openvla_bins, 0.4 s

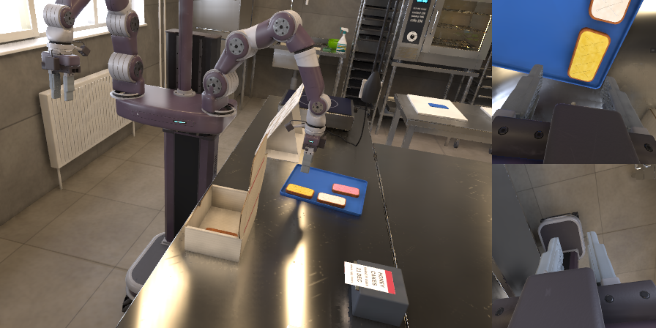R -556 -208 1115, -13 93 34, -96 -20 19, 34. L 218 1 1318, -11 88 46, -29 41 -87, 76. Base. Camera 691, 9 -89 -46

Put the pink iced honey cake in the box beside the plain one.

128 128 128 128 128 128 91 218 140 136 128 131 129 207 128 128 128
